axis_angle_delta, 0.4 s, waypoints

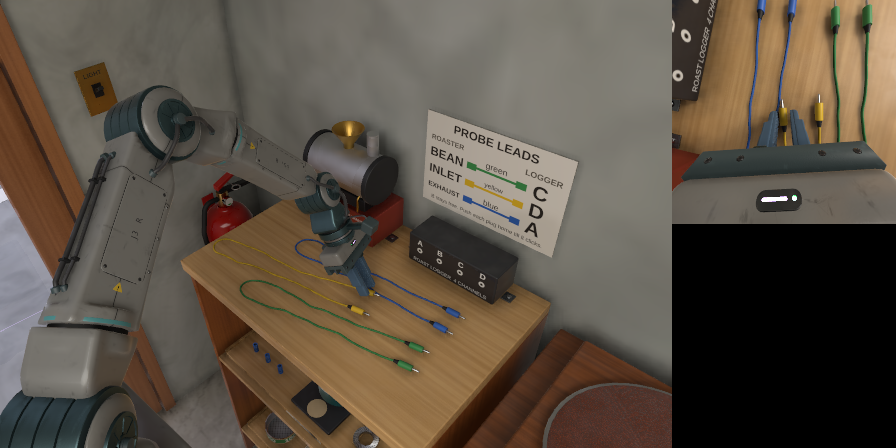R 623 49 872, 9 -42 -90, -98 -21 1, 17. Base. Camera 45 -415 1629, 57 53 -63, 64 -76 -5

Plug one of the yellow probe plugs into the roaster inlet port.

position: 0.0 0.0 -0.4; rotation: 0.86 -0.47 0.17 0.6
base: 0.0 0.0 0.0
